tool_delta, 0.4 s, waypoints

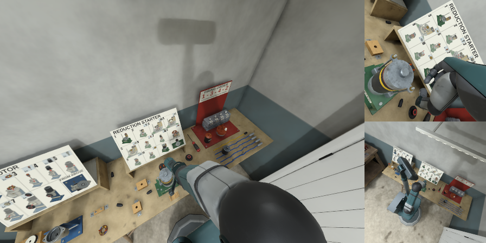R -51 702 245, 14 98 15, -70 -1 71, 6, tips 17 32 106, 18 62 108, 7 44 74. Base. Head 62 50. Camera 961, 0 77 64, 100 0 0

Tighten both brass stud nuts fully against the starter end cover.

R501500503500500500499t499500500i501499499m500500500 B500500500
